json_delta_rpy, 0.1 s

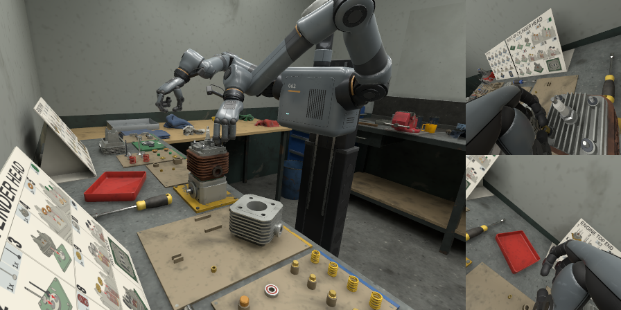R 528 -328 236, 0 0 -100, 100 -10 0, 9, tips 17 28 107, 26 64 109, 6 43 74, -13 40 67. L 517 -6 180, 0 -1 -100, -76 -65 1, 0, tips 16 -34 107, 25 -54 109, 6 -44 67, -13 -40 59. Base. Camera 977 583 379, -62 -73 -29, -77 64 4

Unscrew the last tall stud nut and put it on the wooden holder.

{"left": {"position": {"x": -1.0, "y": -0.5, "z": 0.6}, "rotation": {"roll": 0.1, "pitch": 0.1, "yaw": 12.9}}}
